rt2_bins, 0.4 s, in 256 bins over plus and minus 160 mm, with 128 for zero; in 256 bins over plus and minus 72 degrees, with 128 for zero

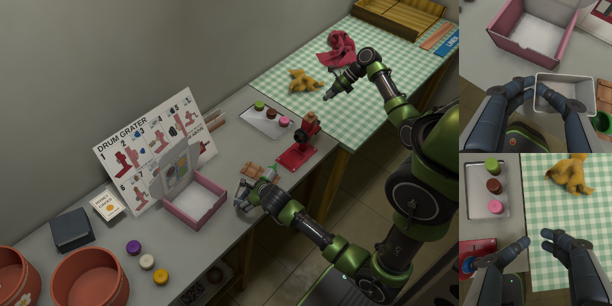R 597 -394 168, 42 -8 -90, -1 -100 8, 16, tips 0 -17 145, 12 17 146, -12 17 147. L 540 204 91, 54 24 -81, 44 -90 2, 0, tips 0 8 145, 12 -7 146, -12 -7 146. Base. Camera 72 757 1232, 44 -46 -77, -72 -69 1

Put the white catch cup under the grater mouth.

0 128 128 128 128 128 128 222 128 128 128 128 128 128 128 128 128 136 51 144 127 125 111 254 128 128 128 128 128 128 128 128 128 128 128 128
